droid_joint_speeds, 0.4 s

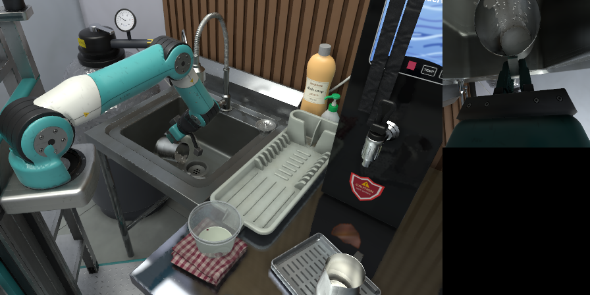R joints -39 78 83 -44 18 98, 478 332 794, -47 47 -75, -70 -72 -1, 14. Torso joints 759. Camera 515 -694 1554, 11 77 -63, 99 -14 0

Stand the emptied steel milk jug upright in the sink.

[-0.38, -0.16, 0.04, 0.98, 0.18, -0.31, 1.00, 0.000]
